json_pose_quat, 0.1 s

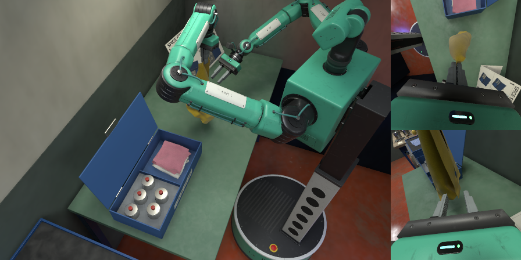R 543 25 1099, 12 89 -44, 99 -14 -1, 38. L 530 134 1286, -7 6 -100, 100 1 -7, 2. Base. Camera -140 946 2135, 41 -46 -78, -75 -66 -1
{"right": {"position": [0.543, 0.025, 1.099], "rotation": [0.348, -0.643, -0.555, -0.396], "gripper": 0.038}, "left": {"position": [0.530, 0.134, 1.286], "rotation": [0.047, -0.703, -0.709, 0.006], "gripper": 0.002}, "base": [0.000, 0.000, 0.000]}

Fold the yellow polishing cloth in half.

{"right": {"position": [0.544, 0.025, 1.099], "rotation": [0.349, -0.643, -0.555, -0.396]}, "left": {"position": [0.529, 0.134, 1.287], "gripper": 0.000}}
